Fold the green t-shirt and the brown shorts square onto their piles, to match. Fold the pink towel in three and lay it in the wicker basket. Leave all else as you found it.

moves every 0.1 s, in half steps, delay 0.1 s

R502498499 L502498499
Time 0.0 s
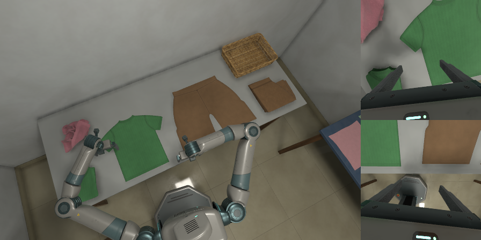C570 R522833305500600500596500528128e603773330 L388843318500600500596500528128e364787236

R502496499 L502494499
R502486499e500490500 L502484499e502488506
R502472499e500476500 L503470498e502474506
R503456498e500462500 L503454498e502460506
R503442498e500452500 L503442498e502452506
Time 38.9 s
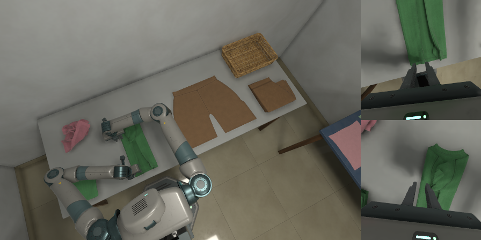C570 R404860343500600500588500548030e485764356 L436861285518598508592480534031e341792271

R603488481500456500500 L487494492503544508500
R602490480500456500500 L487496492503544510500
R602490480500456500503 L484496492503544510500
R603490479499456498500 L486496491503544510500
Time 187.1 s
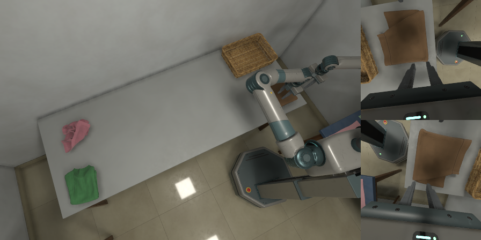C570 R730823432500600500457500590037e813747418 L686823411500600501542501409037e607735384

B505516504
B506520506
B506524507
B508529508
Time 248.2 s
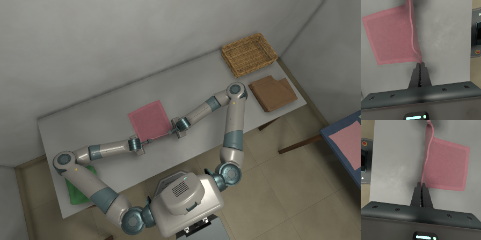C570 R496851351473596508461482590003e584750377 L442851326499598519541517411004e368759286

R514528468495498496500 L514528468495500496500
R511524472495500496500 L511524472495500496500
R509516478 L509516478
hold
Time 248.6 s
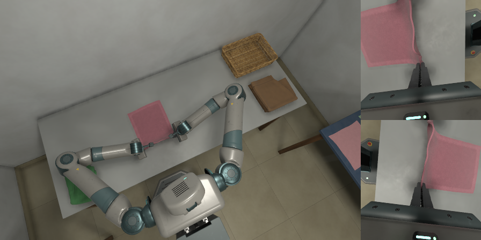C570 R498856346475597505461485591003e583753377 L444856322500599516541514410004e368762286

hold
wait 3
L500498500
R500500500 L500500500
hold
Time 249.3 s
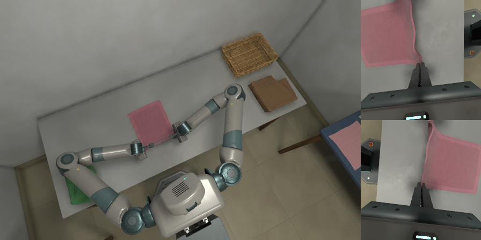C570 R498856345475597504461486591003e583754377 L445856321501599516541514410004e368763286

L500500500
hold
hold
hold
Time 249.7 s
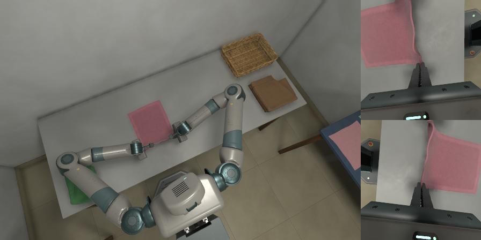C570 R498857346475597505461486591003e583754377 L445857322501599516541514410004e368763286

R495494514494498495500 L494494512492500499500
R493492530487498489500 L486490528485500496500e503472508
R486488545482498486500 L481486541478500494500
R484486549481498484500 L480488547477500492500
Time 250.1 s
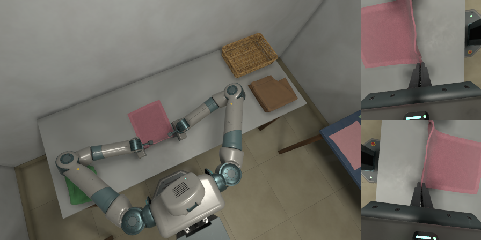C570 R497856349479598500459491591003e582752377 L443856324502599510541509409004e368761286

R482488553478498484500 L478490551474500492500
R481492556476498481500 L476494552472500489500
R479496560472498479500 L474496556469502488500
R479498560472496479500 L474498556469502488500
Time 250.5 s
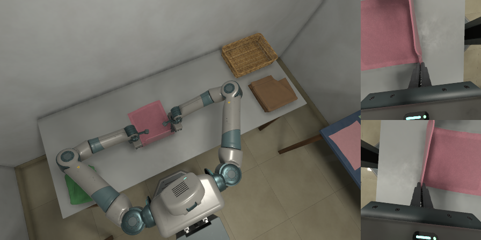C570 R494855360491598485458510590003e574747378 L439855335508599492541489409004e371758290

R480508557472496479500 L474506556469502488500
R480516554472496479500 L475516553469500488500
R482524553470498480500 L476524552467500489500
R482528553471498481500e409560498 L477528549467500489500
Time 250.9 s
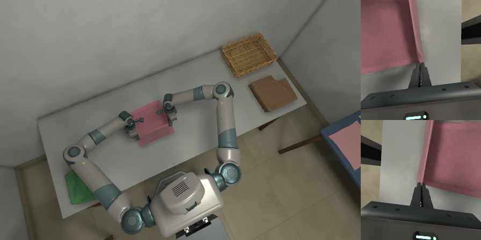C570 R491857369502595470459528587003e566752379 L435856343514596475539472412004e376761295

R486532548474498482500e410560492 L479532545471500491500
R486536542478498484500 L481538539474500492500
R489540535481498484500 L483542535478502494500
R489542533484498485500 L484542532479502495500
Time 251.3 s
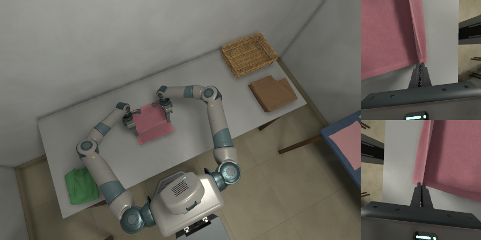C570 R487863378513588454462548579003e548765377 L431863352521588457536453420004e389773306

R493538528488498487500 L486538525484500495500
R495534521491498492500 L490534517488500497500
R496530515494498492500 L491530512492500499500
R498528511495498494500 L493526508493500500500
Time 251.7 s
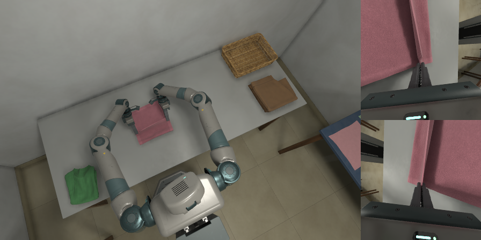C570 R486870382518583448464555575003e537775374 L429870357523583450534445424004e400781312

L495518504494500499500
hold
R503500500
hold
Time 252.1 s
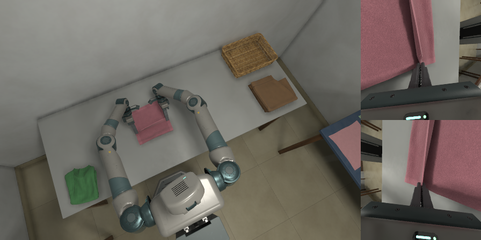C570 R485872383520582446465557574003e532778372 L429872358524582448534443426004e405784314

hold
hold
R503498498500500500510 L498498497501502502510
R503496498500500500508 L498498497501502502508
hold
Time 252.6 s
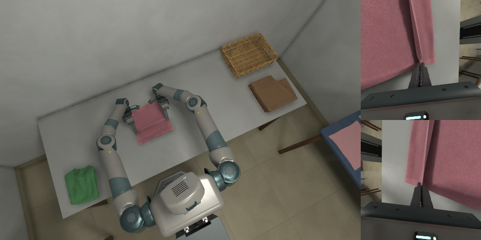C570 R485872383520582447465557574012e532779372 L429872358524582448534443425006e405784314

L502496496500500500500
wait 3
L500498497
hold
hold
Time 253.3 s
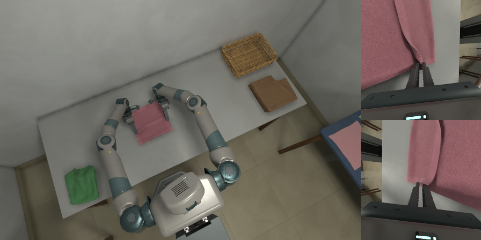C570 R486872383520582446465557574011e533778372 L428872358524582448534443425012e405784314

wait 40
R500498497500500500511 L502498496500500500511
L502496499
hold
hold
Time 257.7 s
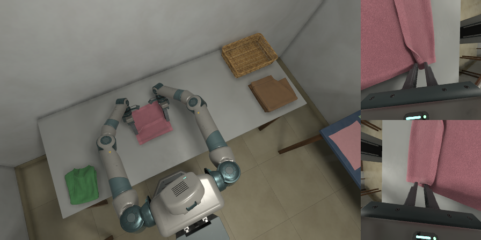C570 R485872384520582446465557574022e532779372 L428872358524582448534443425023e406784314

R503496498
hold
hold
L502498496
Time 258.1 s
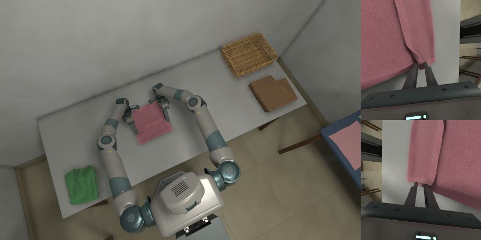C570 R486872384520582446465557574022e532778372 L428872358524582448534443425023e406784314

R500498497
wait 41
R500496503503500500500 L498496501501500502500
R495496514507500502500 L494496512505500504500
R489494523511500505503 L489494523511500505503
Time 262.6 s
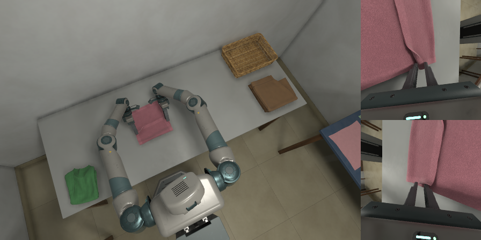C570 R485872384520582447465557575022e532778372 L428872358523582448534443425023e406784314

R486494528514500505500 L486494528514500505500
R485494531514500505503 L485494531514500505500e513488511
R485494531512500506500 L484494529512500506500
R484490539518500507506e487484499 L483490537519500509507
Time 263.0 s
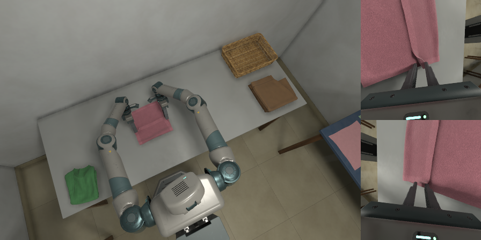C570 R483872389518586453463550578026e531777372 L426872363521586454535449421026e406781315

R477484554530500510500e500464507 L476484552528500514500
R473476567539500513506e509452513 L470476567537500517506
R468472575545500514500e514450512 L466472575541500519500
R469478573541500515500e506462508 L468478571540500518500
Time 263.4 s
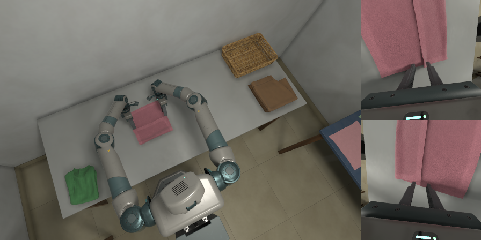C570 R480870397514593465461537584038e533771373 L422870371515593466538462416039e403776315

R473492565534500512500 L473492562533500515500
R475504558528500511504 L477504554528500511504
R476512552523500511500 L480512547524500509500
R476512552523500511500 L480512547522500509500
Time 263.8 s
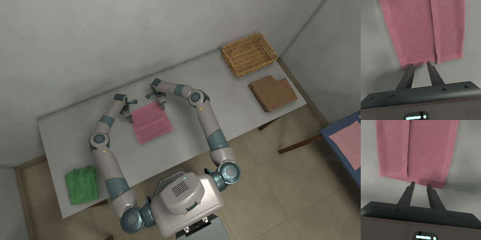C570 R475868409507599486459516590042e534765374 L417868383506599485541484410043e400771313

R478512551523500511500 L479512545522500509500
R482508540519500509500 L484510536519500509500
R491504524 L491506522
R497500510505500504503
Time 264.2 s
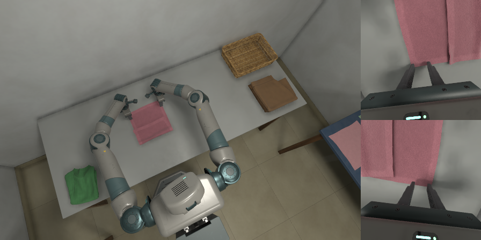C570 R470871419500600499459501591042e534767374 L414871392501600499541499409043e400772313

R500498500
hold
hold
hold
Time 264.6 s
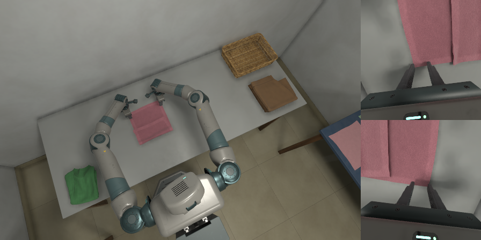C570 R470871420499600500459500591045e534767374 L413871392500600500541500409043e400772313

hold
hold
hold
R502498496 L502496496
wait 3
R499518496 L499518496
R497538492e472536489 L499538496
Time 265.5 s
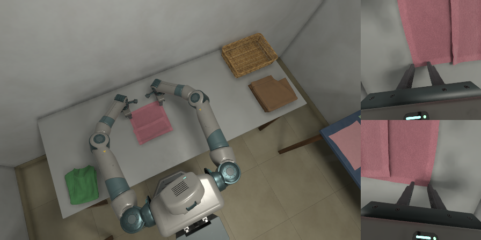C570 R470871420499600500459500591045e534767374 L413871392500600500541500409043e400772313

R497542492 L499542496
R499528496 L499528498
R500514497 L499514498
R501508494502500499493 L502508496501500502496
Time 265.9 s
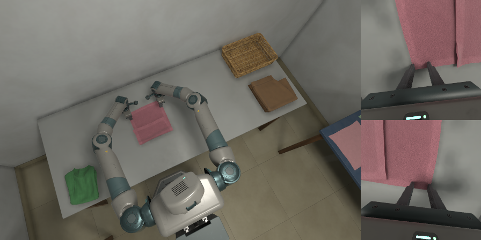C570 R470877419499600500459500591045e532771373 L413877392500600500541500409043e401777313

R503506490 L504506492501500502493
R505506489500500500490 L506504488500500500490
R505504486500500500490 L505504486500500500495e501500502
R506504488500500500496 L505504486500500500490
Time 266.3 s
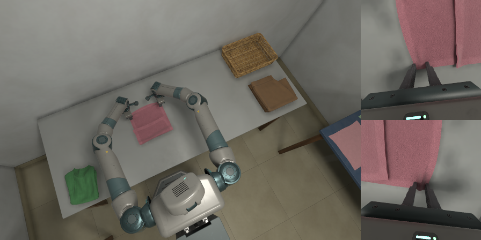C570 R470878418500600501459499591028e532771373 L414877391500600500541500409031e401777313

R508504487 L503504488
R506504488499500498493 L503504488500500500496
R506504488 L503504488
R506504488499500498495 L503504488500500500492
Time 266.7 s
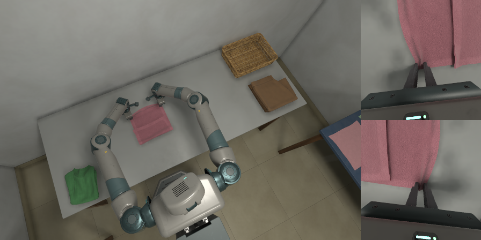C570 R470877417500600501459499591017e533770373 L414877390500600501541501409019e399775312

R507504485 L505504486
R508504487500500500494 L505504486500500500495
R508504487500500500494 L506504488499500498495
hold
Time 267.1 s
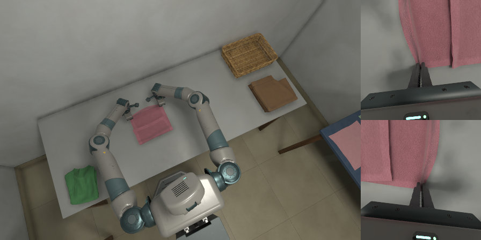C570 R471877415500600501459499591006e535769374 L415877389500600501541501409005e398775312

L502504493
L502504493498500501500
R504504495500500500490 L501504494498500501490
hold
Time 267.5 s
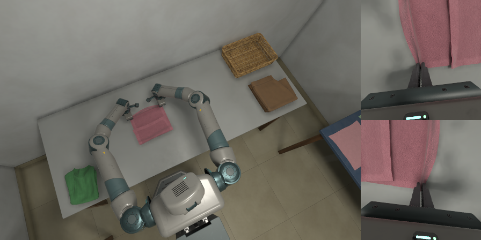C570 R471878415500600501459499591004e535769374 L415877388500600500541501409004e398775312

hold
hold
R504488495 L501488494
R505472494 L502472493
R506458488 L505456486
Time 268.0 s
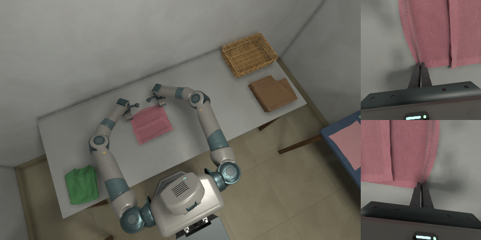C570 R471877415499600501459499591004e536769374 L415877388500600500541500409004e398775312

R508448484e510462507 L510446480
R511446477 L511444475
R511446475 L511448472e478462487
R514452468501500502500 L514452468503500500500e473458483
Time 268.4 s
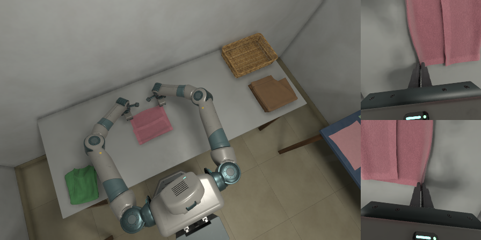C570 R472870413500600501459499591004e539762376 L416870386499600500541500409004e393769310

R517458463504500502500 L516458461507500502500
R520460456508500504500e543462508 L520460456510500503500
R519462451511500505500e550474508 L519462451511500505500
R520468450515500507500 L522470449515500507500
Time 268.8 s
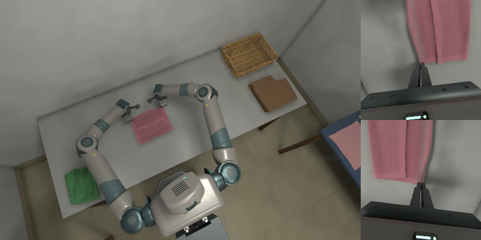C570 R475862406498600504459495591004e548751378 L419862379498600504541505409004e385759304

R522478449519500509500e554482505 L524478448519500509500
R524484448523500511500e555486504 L525486447522500509500
R524488445523500511500e550492503 L526488444523500511500
R525496447523500511500 L524496445523500511500
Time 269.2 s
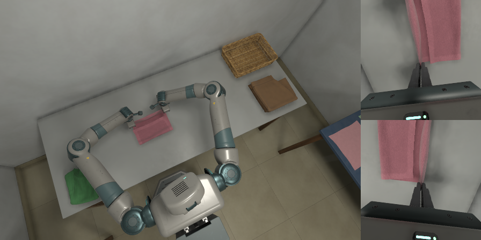C570 R479858398493598516460483590004e557748378 L423858371493599516540517410004e379753299

R524504448523500511500 L525504447523500511500
R524512448524498512500 L524512448523500511500e491506492
R522514449524498512500 L524516448523500511500
R522520452523500511500 L523520451523500511500
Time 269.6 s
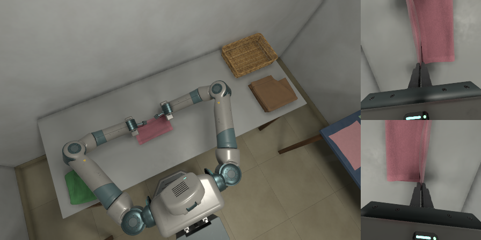C570 R482859390488595528461470587004e562748378 L426859363487595527539530413004e377753297

R520526456523500511500 L521526455523500511500
R518530460522500509500 L519530459523500511500
R514532462522500509500e522586499 L517532463523500511500
R512532469520500510500e520582497 L516530468522500509500
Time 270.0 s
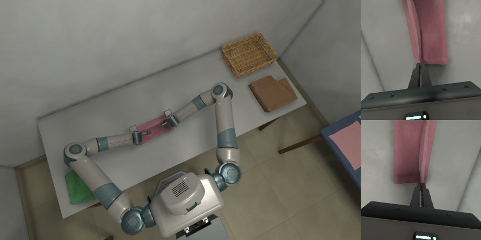C570 R486863383482590540463456582004e565755379 L430863355482590539537543418004e376759296

R511530475517500510500e514574495 L514530475518500507500
R509528481516500508500e504556495 L510528480515500507500
R507528482514500505500 L507528482514500505500
R505520486511500505500 L505520489511500505500
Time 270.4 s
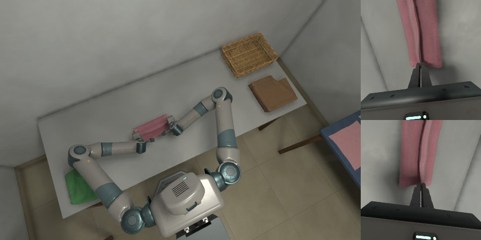C570 R488869378477584550465445576004e567769378 L432869350477584549534554423004e378770296

L502510493
hold
hold
hold
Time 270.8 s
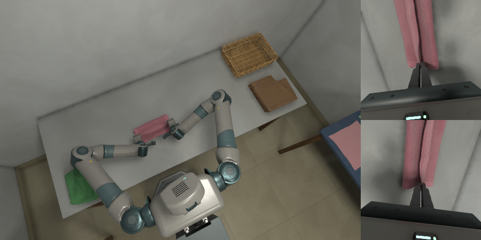C570 R488871377476582553466442574004e567772378 L432871349476582552534558425004e378772296

hold
hold
hold
R500500500 L500500500
hold
R500500500
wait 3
R502496499492500496520 L499496498492500496520
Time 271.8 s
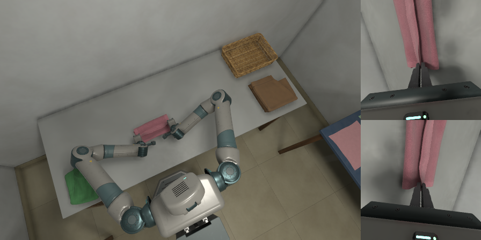C570 R488871377476582552466442574004e567772378 L432871349476582552534557425004e378772296

R502492499481500491531 L499494498481500491531
R500492500473500487500 L499492498473500487500
R500494497471500487511 L502494499471500487511
R501496494469500485500 L502496499469500485500e500452507
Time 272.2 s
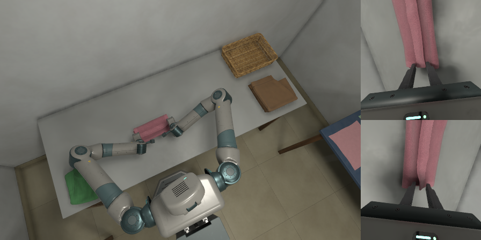C570 R488871377480588544464452580046e567766378 L432871349480588543536548420046e377767296

R501498494468500486511 L502496499469500485511
R502498496467500485500e480456503 L500498497467500485500
R502500496467500485511 L502500496467500485511
R501500494467500485500 L502502499468500484500
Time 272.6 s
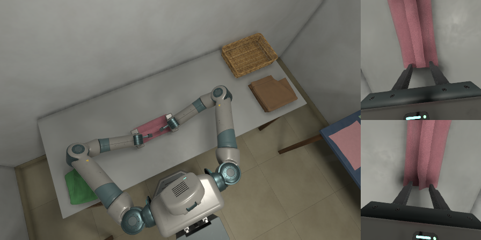C570 R489871377488596526460471587068e564759379 L432871349488596526539529413068e378759297

R502502493469500485500 L502504496469500485500
R503500488477500489500 L504500492477500489500
R507498482485500493500 L508498484485500493500
R511498477 L512496479492500496500
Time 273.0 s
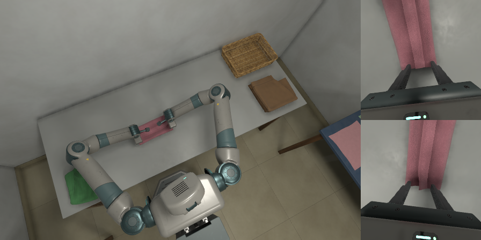C570 R489871376496599510459489590068e562757379 L432871349495599510541511409068e379758298

R511498477494500499503 L511496477496500498503
R511498475 L511496477
R511498477 L509498476499500498500
R511496477 L509498476
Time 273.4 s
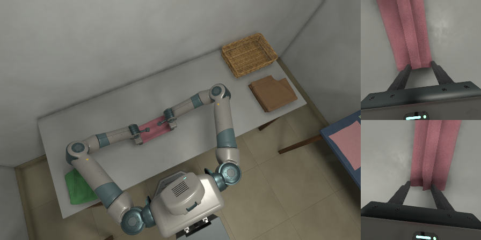C570 R490871373496600507459492591071e563757379 L434871346497600507541508409071e378758298

R510496480 L508496477
R508496484 L508496484
hold
L502498496
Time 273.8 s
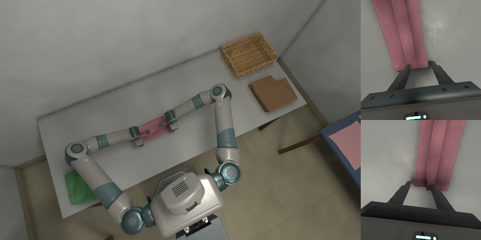C570 R492871369496600507459493591071e564757379 L435871342497600507541507409071e378758297

R500498497
hold
hold
hold
R484498492499500498506 L510498507497500500506
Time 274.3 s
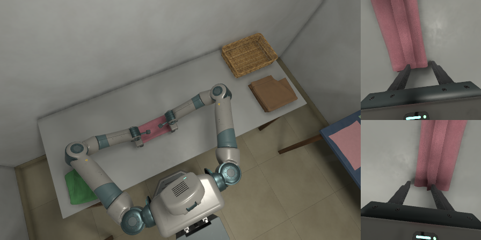C570 R492871369497600506459493591071e564757379 L436871342497600507541507409071e378758297

R468498486495500496513 L520496517494500499513
R453496483493500498500e442500498 L528496524493500498500
R448496484493500498508e440502497 L529498526493500498508e533504531
R448494484493500498500 L529498526493500498500e531500529
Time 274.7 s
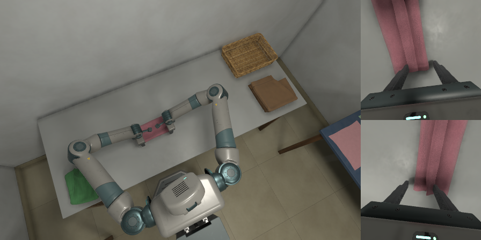C570 R486871367498600504459496591092e559757379 L439871345498600504541504409092e380759300

R451496484493500498500 L528496524495500496500
R466504488496500498500 L522502516
R482512493 L513510508
R494516495 L507516502
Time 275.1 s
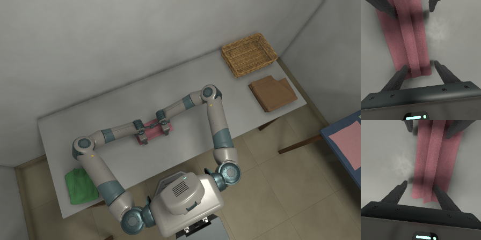C570 R479871365500600500459500591092e550758378 L443871349500600500541500409092e385759304

R498516497 L504518499
R500512497
L500506497
hold
